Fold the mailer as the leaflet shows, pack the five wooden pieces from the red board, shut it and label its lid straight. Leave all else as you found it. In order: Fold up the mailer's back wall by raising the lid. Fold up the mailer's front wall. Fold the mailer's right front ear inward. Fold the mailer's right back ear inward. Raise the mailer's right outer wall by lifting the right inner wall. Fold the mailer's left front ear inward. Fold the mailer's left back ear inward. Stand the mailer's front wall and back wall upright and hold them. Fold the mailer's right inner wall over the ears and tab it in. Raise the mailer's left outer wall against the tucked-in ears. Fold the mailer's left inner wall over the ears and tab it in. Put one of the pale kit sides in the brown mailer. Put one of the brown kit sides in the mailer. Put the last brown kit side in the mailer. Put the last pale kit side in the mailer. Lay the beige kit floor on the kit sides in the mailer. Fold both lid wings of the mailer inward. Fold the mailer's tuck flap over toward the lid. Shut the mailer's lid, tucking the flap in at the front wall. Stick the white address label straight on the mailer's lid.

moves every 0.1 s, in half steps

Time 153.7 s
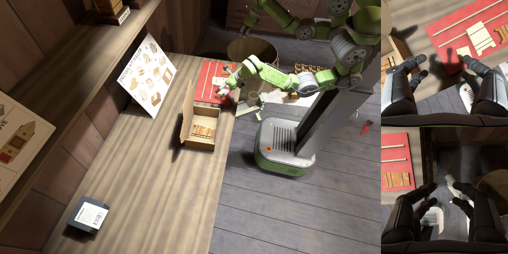C555 R579710579467594509527500596032t518476646i518524647m482524646r482476647e664682545 L542714464465588533570500572071t519543647i518456646m482456647r482543647e634689441

L528514610503554500500e489502517
L523516611503554500500e476502522
L523516611503554500500
L522516613503552500500
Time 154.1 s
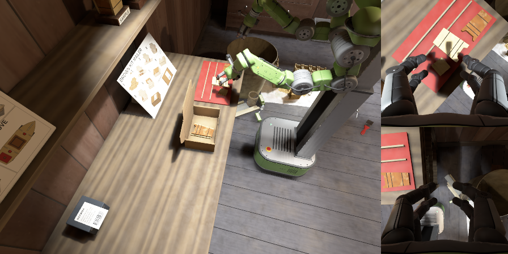C555 R579710579467594509527500596032t518476646i518524647m482524646r482476647e664683546 L547718488481587545592500540071t519543647i518456646m482456647r482543647e631690446

L522514613503552500500
L522514610501552501500
L522516610501552501500
L522516613503552500500
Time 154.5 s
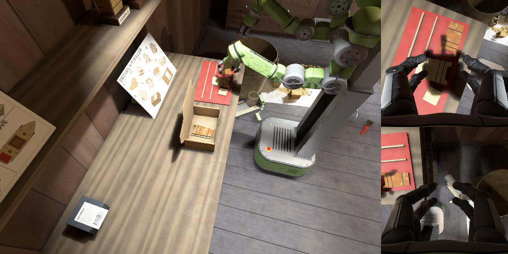C555 R579710579467594510527500596032t518476646i518524647m482524646r482476647e664683546 L552721512499587549600500503071t519543647i518456646m482456647r482543647e623688453

L522514613503550500500
L522514613501540501500
L522514604501526501500
L515508565501512501500
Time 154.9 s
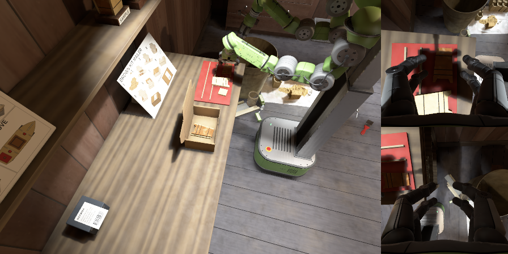C555 R579710579467594509527500596032t518476646i518524647m482524646r482476647e664683546 L556724534512587548597500477071t519543647i518456646m482456647r482543647e615684465

hold
L503498500
hold
hold
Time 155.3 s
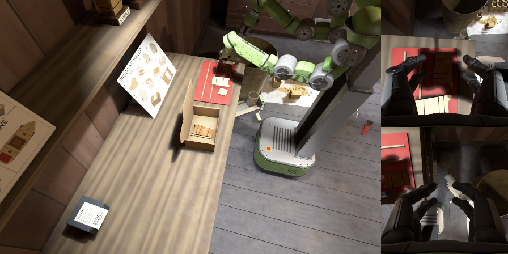C555 R579709579467594509527500596032t518476646i518524647m482524646r482476647e664683546 L557724535512587549597500477071t519543647i518456646m482456647r482543647e615684466

hold
L500500497
L500502497
L500500497
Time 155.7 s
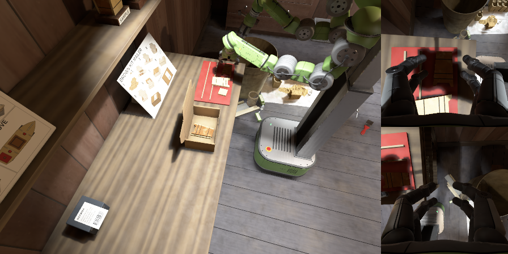C555 R579710579467594509527500596032t518476646i518524647m482524646r482476647e664683546 L556725535512587549597500477071t519543647i518456646m482456647r482543647e615684466

Re499498501 Le496506501
hold
hold
Re503492497 L500526503e499498501
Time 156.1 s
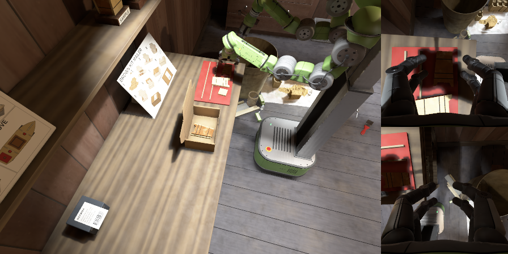C555 R579710579467594509527500596032t518476646i518524647m482524646r482476647e664683546 L556725535511587549597500477071t519543647i518456646m482456647r482543647e615685466

Re501490499 L497552509500502500500e497510503
L499560507
L500554503
L501538499
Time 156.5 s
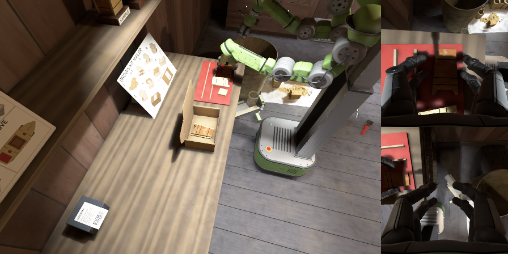C555 R579710579467594509527500596032t518476646i518524647m482524646r482476647e664682545 L556738536512587548597500476071t519543647i518456646m482456647r482543647e614688467

L503524497
L503512497
hold
hold
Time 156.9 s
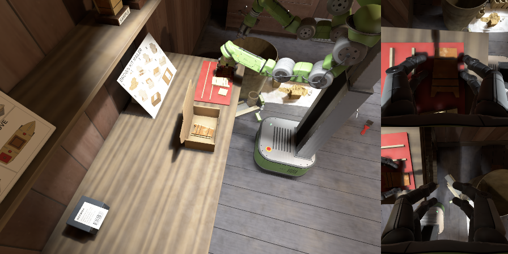C555 R579710579467594509527500596032t518476646i518524647m482524646r482476647e664682545 L556739536512587549597500476071t519543647i518456646m482456647r482543646e615689467

L501504499t500497499i500503500m500503500r500497500
Lt500492499i500509500m500509500r500491500
Lt500488500i500512500m500512500r500488500
Lt500488500i500512500m500512500r500488500
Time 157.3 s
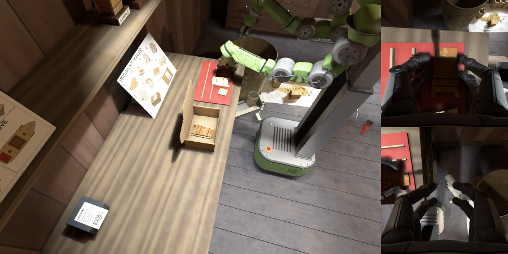C555 R579710579467594509527500596032t518476646i518524647m482524646r482476647e664682545 L555739536512587548597500476052t519533646i518465646m482463647r482538646e614689467

Lt500488500i500512500m500512500r500488500
Lt500495500i500510500m500512500r500488500
Lt500495500i500505500m500499500r500501500
Lt500499500i500501500m500503499r500498500
Lt500495499i500506498m500509498r500491498
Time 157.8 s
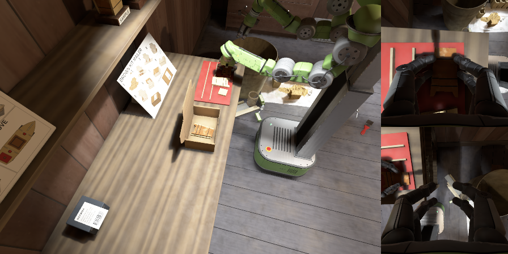C555 R579710579467594509527500596032t518476646i518524647m482524646r482476647e664682545 L555739536512587548597500476033t519524646i518475646m482466647r482536647e615689467

Lt500491497i500513496m500517496r500483497
Lt500488496i500517494m500522494r500477495
hold
Lt500499500i500502500m500517497r500483497
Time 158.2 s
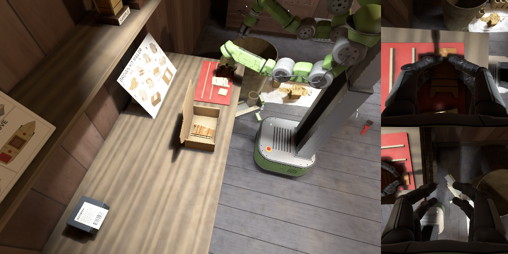C555 R579710579467594509527500596032t518476646i518524647m482524646r482476647e664682545 L555739537512587548597500476007t519513643i518490641m482468646r482535646e615689467

Lt500507503i500491504m500509499r500490499
Li500489504m500508499r500491499
L503498497t500505501
L503486497i500497501
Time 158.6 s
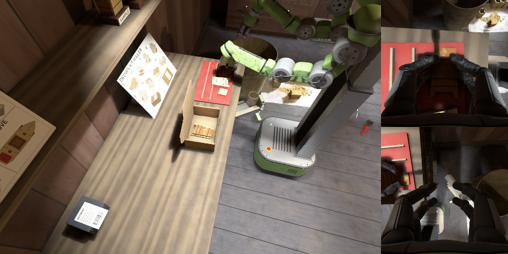C555 R579710579467594509527500596032t518476646i518524647m482524646r482476647e664682545 L556739536512587548597500476022t519520645i518482645m482467646r482535646e615689467

L501452499i500499500
L501426499t500497500i500504500m500510499r500491499
L501440499t500495499i500505498m500510498r500490498
Li500506498m500511498r500489498
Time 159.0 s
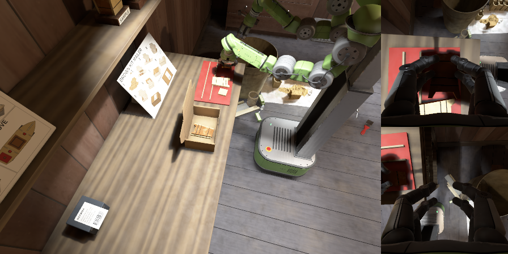C555 R579710579467594509527500596032t518476646i518524647m482524646r482476647e664682545 L555728536512587549597500476018t519518645i518484645m482472646r482530646e614685467

Lt500496499i500505498m500513497r500487497
Lt500507502i500491503m500505500r500492500
L501498499m500506500r500491500
Li500491503m500508500r500490500
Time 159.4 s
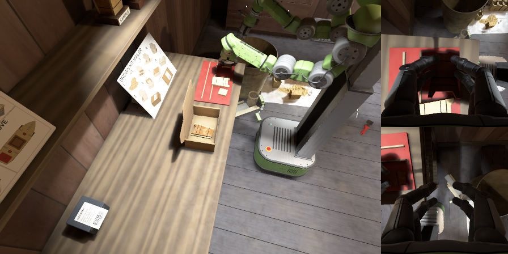C555 R579710579467594509527500596032t518476646i518524647m482524646r482476647e664682545 L555728536512587548597500476024t519521646i518480646m482471647r482529647e614684467

Lm500509499r500489499
Lm500511498r500489498
L501496499m500512498r500488498
L500464492m500513497r500487497
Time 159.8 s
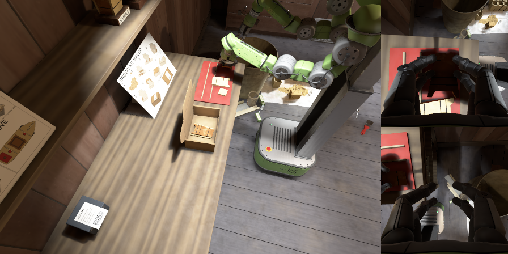C555 R579710579467594509527500596032t518476646i518524647m482524646r482476647e664682545 L556727536512587548597500476030t519523646i518477647m482471648r482528648e614684467

L497418480m500514497r500486497
L488416449500492500500m500515496r500485496
L480448414500480500500m500516496r500484496
L472480390500466497500m500517495r500483495
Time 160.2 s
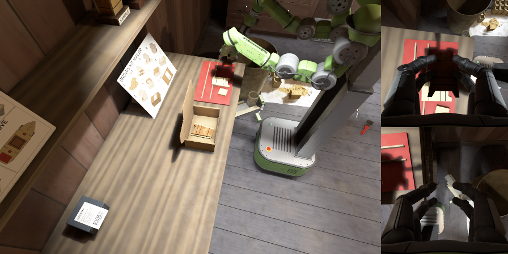C555 R579710580467594509527500596032t518476646i518524647m482524646r482476647e664682545 L552713523506587550599501486030t519523646i518477647m482471648r482528648e615679462

Re497498500 L471494383500454497500m500518495r500482495e527522446
L472500385499446499500m500519494r500481494
L472502385499444499500m500520494
L472502387499444499500m500521493r500480493
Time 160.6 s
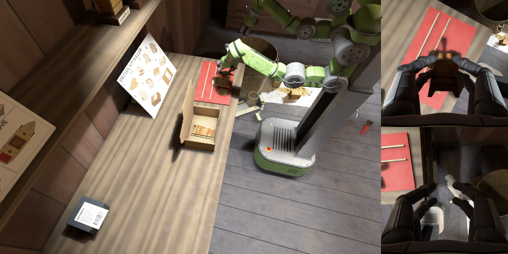C555 R579710579467594509527500596032t518476646i518524647m482524646r482476647e664681545 L544713499488587549597499525030t519523646i518477647m482471648r482528648e622683451

L472502387497446500500m500522493r500479493
L474502386497446500500m500523492r500478492
L476502386499444499500m500524491r500477492
L486500387499444499500m500525491r500476491e526512475
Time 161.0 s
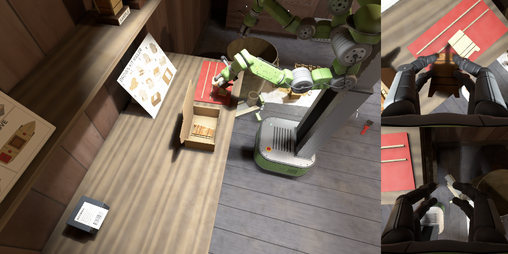C555 R579710579467594509527500596032t518476646i518524647m482524646r482476647e664681545 L538714474471587539579499562030t519523646i518477647m482471648r482529648e628686444

L501500387496446499500m500526490r500475491e531514480
Re497500500 L489498393496446499500r500473490e517510483
L463498397497444500500m500527489
L443500401499448499500m500528489r500471489
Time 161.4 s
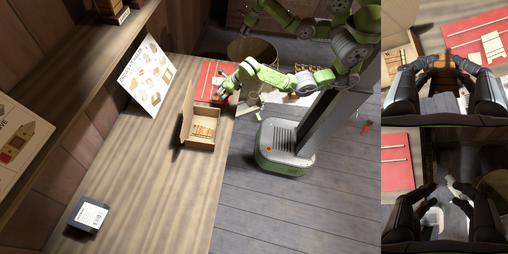C555 R579709579467594509527500596032t518476646i518524647m482524646r482476647e664682545 L533714451459588524548499588030t519523646i518477647m482472648r482529648e631687440

L437502401499452499500m500529488r500471488
L434500401497466500500m500530488r500470488
L434500401m500531487r500469487
L437510401r500468486
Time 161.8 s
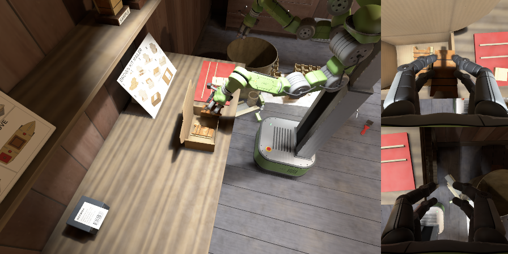C555 R579710579467594509527500596032t518476646i518524647m482524646r482476647e664682545 L518714429456589515530499595030t519523646i518477647m482472647r482529648e620684435

L440524401m500532487r500467486
L453554419m500533486r500466485
L469586445m500534485r500465485
L485592472m500535485r500464484
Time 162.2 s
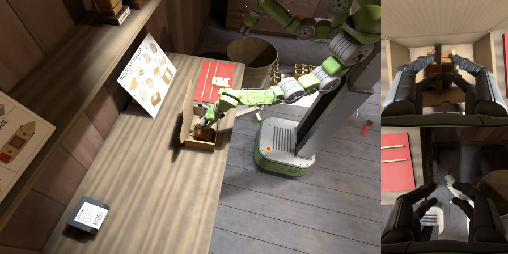C555 R579710579467594509527500596032t518476646i518524647m482524646r482476647e664682545 L509729414456589515530499595030t519523646i518477647m482494639r482505639e610683427

L496576493m500494504r500505503
L501546504t500506500i500494500m500480507r500520507
L503518506t500512500i500488500m500472507r500529507
Lt500516500i500484500m500472504r500529505
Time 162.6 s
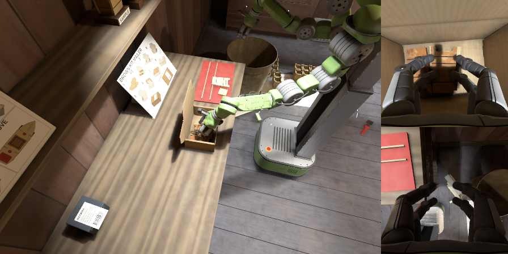C555 R579710579467594509527500596032t518476646i518524647m482524646r482476647e664682545 L509737414456588515530500595046t519531646i518470647m482474646r482526646e610687427

Lt500514500i500486500m500480501r500521502
hold
Lm500494500
hold
hold
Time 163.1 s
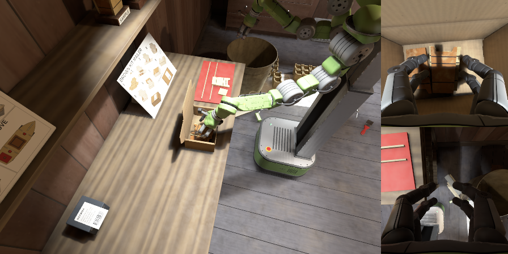C555 R579710579467594509527500596032t518476646i518524647m482524646r482476647e664682545 L509737414455588514530500595068t519542646i518459647m482458647r482542647e611687427

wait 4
L504496501
hold
hold
hold
L501474501
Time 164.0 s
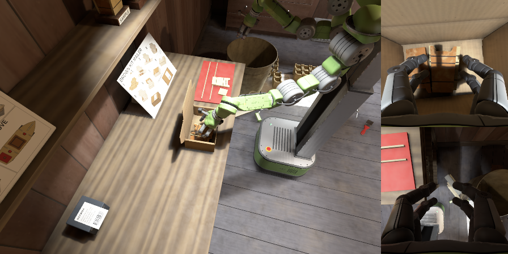C555 R579710579467594509527500596032t518476646i518524647m482524646r482476647e664682545 L509737414455588514530500595068t519542646i518459647m482458647r482542647e611687427

L501446501t500502500i500497500m500497500r500503500
L511414503t500508500i500491500m500492500r500508500
L521400512i500492500e506474506
L532416542e516488518
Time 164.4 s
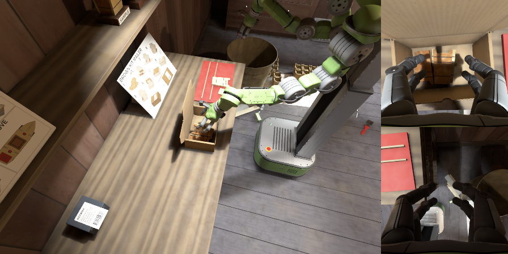C555 R579710579467594509527500596032t518476646i518524647m482524646r482476647e664682545 L511721415455588514530500595080t519549646i518452647m482452647r482548647e611682427

L541444576
L547472598501498499500
L546490608
L546500611500496500500
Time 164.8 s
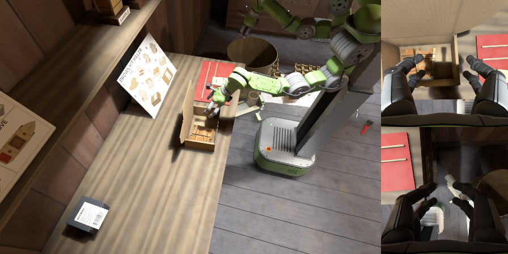C555 R579710579467594509527500596032t518476646i518524647m482524646r482476647e664681545 L520713433455588514529500596084t519550646i518450647m482450647r482549647e620684435

L546502611501494501500
L546502611501494501500
L543502611501494501500
L538510611e526514531
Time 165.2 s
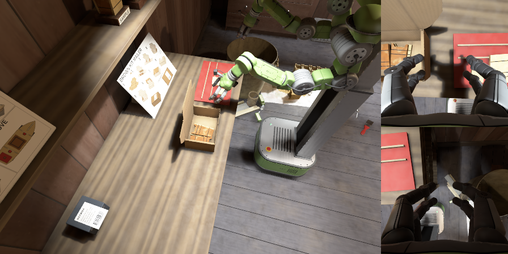C555 R579710579467594509527500596032t518476646i518524647m482524646r482476647e664681545 L529714457453587511524501597084t519550646i518450647m482450647r482549647e630687444

Re496502501 L532516611503496500500e519516529
L528522610501494501500
L523524611501494501500
L523526611501494501500
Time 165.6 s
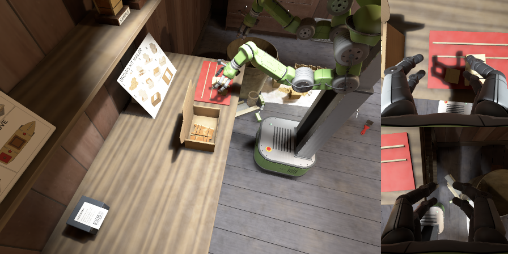C555 R579710579467594509527500596032t518476646i518524647m482524646r482476647e664682545 L535718481452587510520500598084t519550646i518450647m482450647r482549647e634689450

L525524610501494501500
L525524610501496501500
L522522601501496501500
L514514563
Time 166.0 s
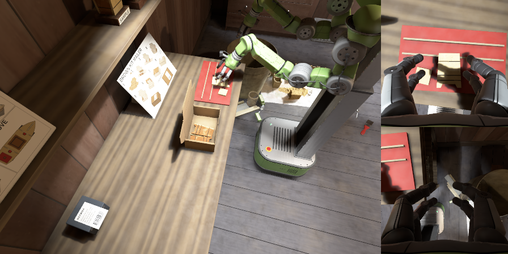C555 R579710579467594509527500596032t518476646i518524647m482524646r482476647e664682545 L540724504450587508516500599084t519550646i518450647m482450647r482549647e633689458

L507504521
L503500500
hold
L500502497
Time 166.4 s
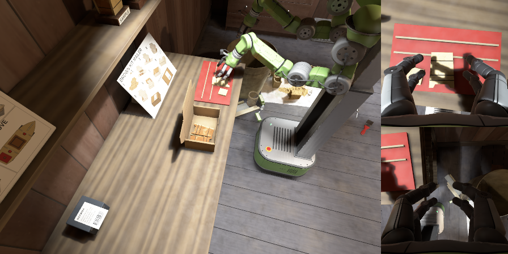C555 R579710579467594509527500596032t518476646i518524647m482524646r482476647e664682545 L540724507450586508516500599084t519550646i518450647m482450647r482549647e633689459

L499526499
L499550499
L499558499500498500500
L500552497
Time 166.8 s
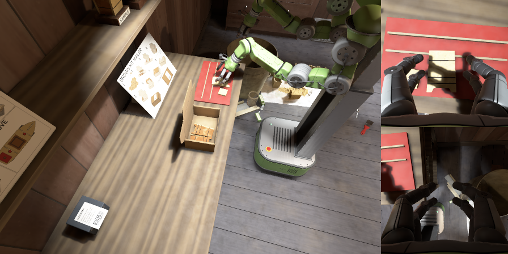C555 R579710579467594509527500596032t518476646i518524647m482524646r482476647e664682545 L540733507451587508515500599084t519550646i518450647m482450647r482549647e633692459

L501538499
L503524497
L501510499
L501502499
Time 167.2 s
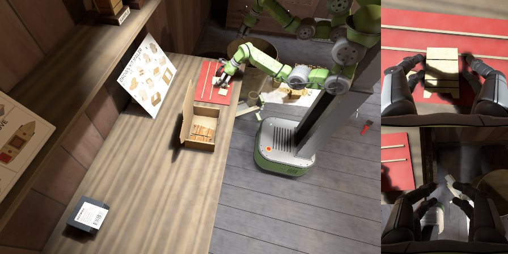C555 R579710579467594509527500596032t518476646i518524647m482524646r482476647e664682545 L540739507450586508515500599084t519550646i518450647m482450647r482549647e634694458

Lt500495500i500502500m500503500r500498500
Lt500489500i500508500m500508500r500492500
Lt500487500i500512500m500512500r500489500
Li500512500m500512500r500488500
